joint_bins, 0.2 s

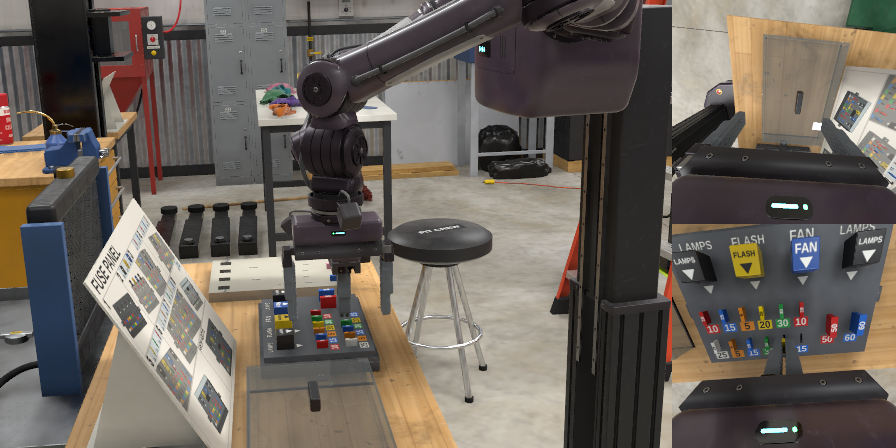R joints 61 14 -94 83 -75 -27 163, 399 -3 44, 0 0 -100, -12 -99 0, 4. L joints 102 55 -124 98 -65 4 35, 475 315 163, 0 0 -100, 99 -12 0, 110. Torso joints 939. Base. Camera 697 1354 565, -20 -94 -26, -98 22 -3

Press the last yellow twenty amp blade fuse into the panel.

128 128 128 128 128 128 128 0 128 128 128 128 128 128 128 255 128 128 128 128
